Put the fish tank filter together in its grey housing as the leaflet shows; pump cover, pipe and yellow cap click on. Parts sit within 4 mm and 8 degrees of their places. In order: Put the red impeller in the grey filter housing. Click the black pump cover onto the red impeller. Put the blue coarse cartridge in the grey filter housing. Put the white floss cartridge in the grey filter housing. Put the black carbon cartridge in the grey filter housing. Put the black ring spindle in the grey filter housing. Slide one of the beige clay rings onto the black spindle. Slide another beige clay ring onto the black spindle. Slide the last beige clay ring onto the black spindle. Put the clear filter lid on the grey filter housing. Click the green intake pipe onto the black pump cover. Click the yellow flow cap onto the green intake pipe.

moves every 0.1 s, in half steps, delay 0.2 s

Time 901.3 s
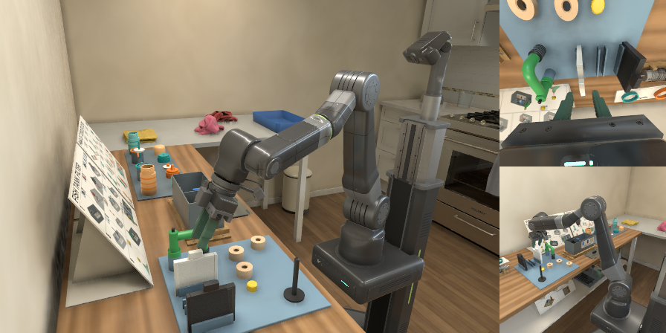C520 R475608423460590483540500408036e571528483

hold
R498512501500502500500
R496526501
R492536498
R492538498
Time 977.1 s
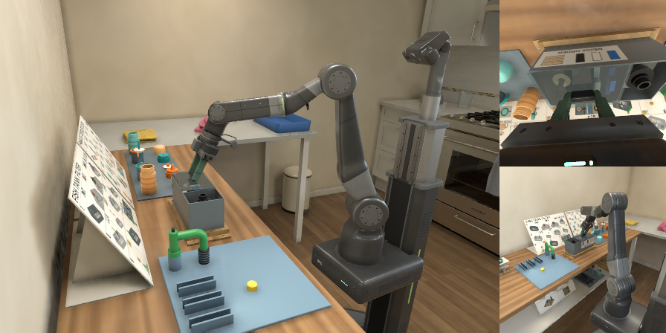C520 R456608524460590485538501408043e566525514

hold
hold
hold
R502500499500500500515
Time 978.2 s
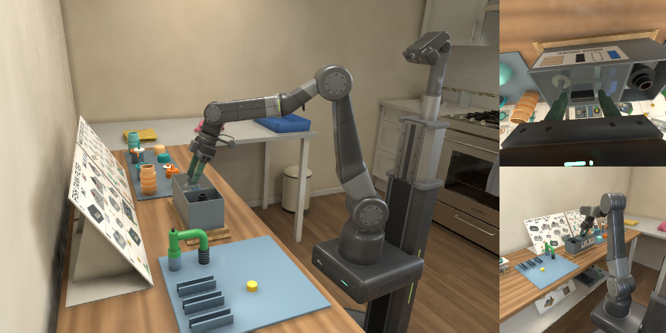C520 R456609524464592485538500408058e563526514

R504460481500500500494
R506456448499500503500
R506468416
R507488399
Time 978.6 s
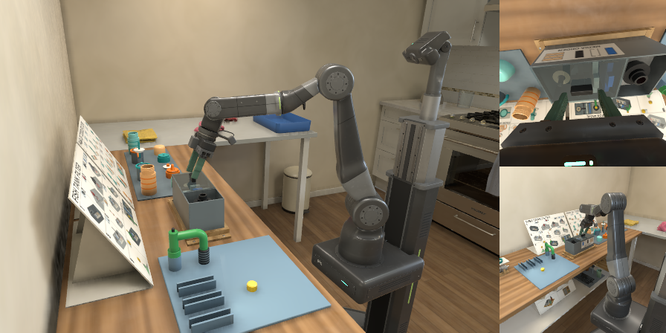C520 R456604522464592485538500408058e565525514

R506502390498500501500
R506504387
R506506387499500503500
R507506389
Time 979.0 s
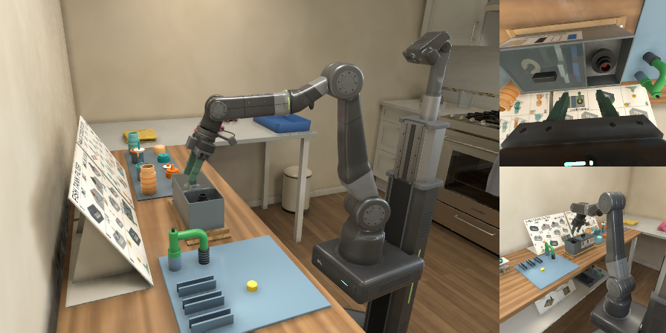C520 R457601501463591485538500408052e569524508

R507506389498500504500
R507504389
R507506389
R506506390498498501500
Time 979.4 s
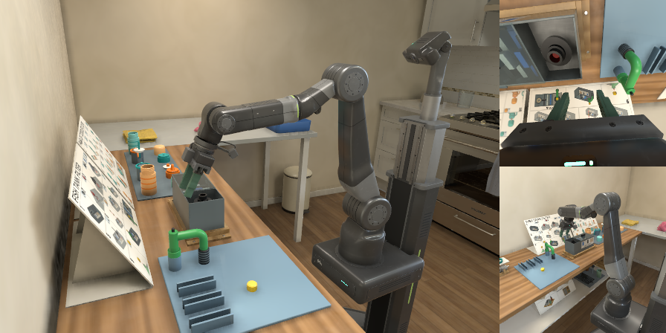C520 R458602477461591485538501407052e569525501

R506506402
R505506422498500504500
R505506446
R504504473
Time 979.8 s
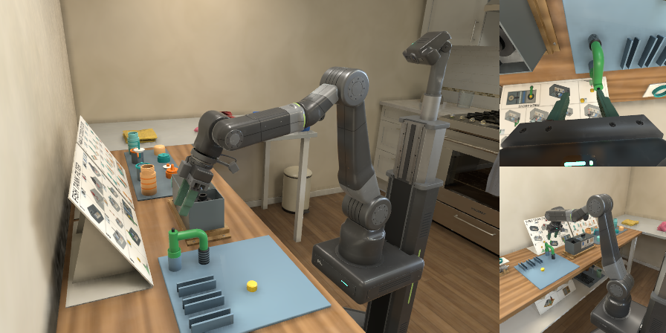C520 R459604453460590484538501408052e566527493

R502504492
R502500499
hold
hold
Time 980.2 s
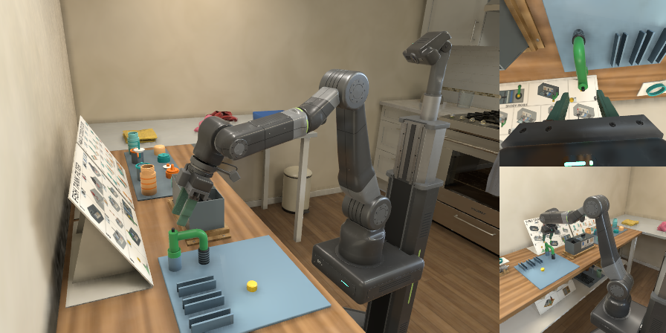C520 R459605445459590484538500407052e566528489

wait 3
R501500502
R499500503
hold
hold
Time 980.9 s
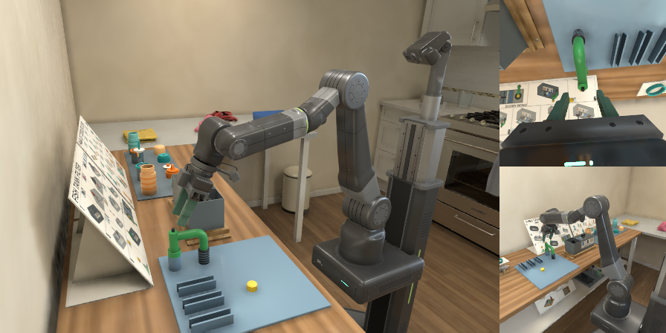C520 R459605445459590483538500408052e566528489

hold
R500514500
R496532498
R491546497
R489552498
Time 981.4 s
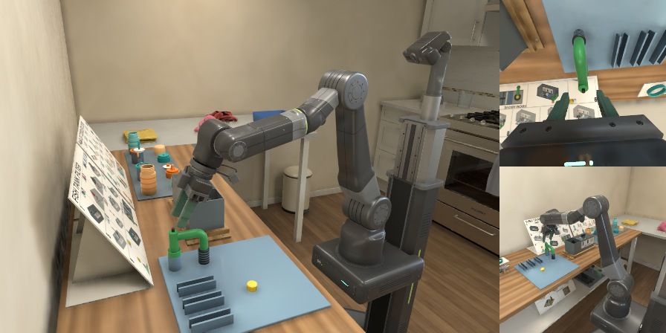C520 R459607445459590483538500408052e565528489

R491554497
R492548496
R493534497500500500500
R497518499
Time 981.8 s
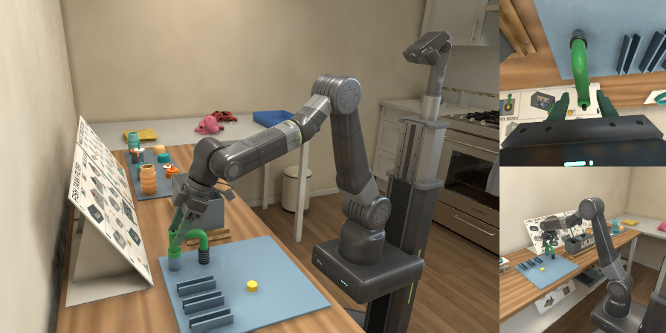C520 R456619444459590483538500408052e560531486

R501506502
hold
hold
R501498502500500500460
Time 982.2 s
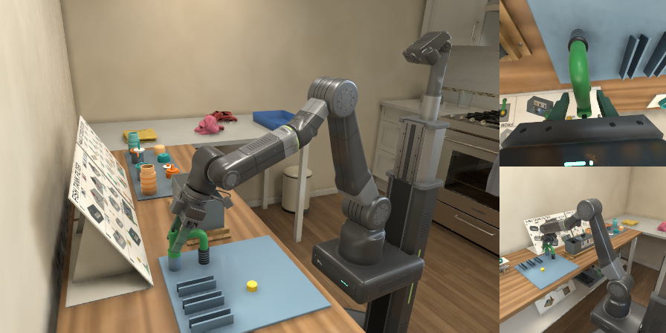C520 R455623444459590483538500408052e558532485

R501498502500500500460
R503498501500500500460
hold
hold
R500500500500500500469
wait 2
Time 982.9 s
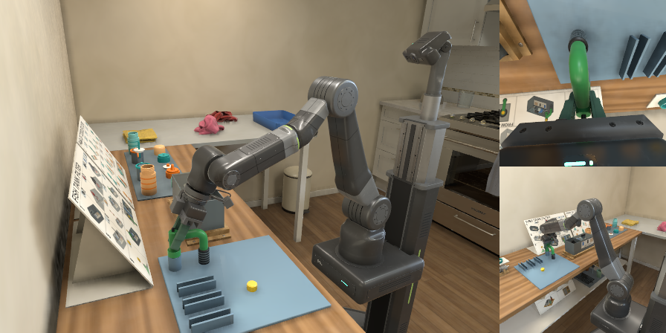C520 R455623444459590483538500408024e558532485

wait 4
R501484502
R502466503
R504438509
R505418518
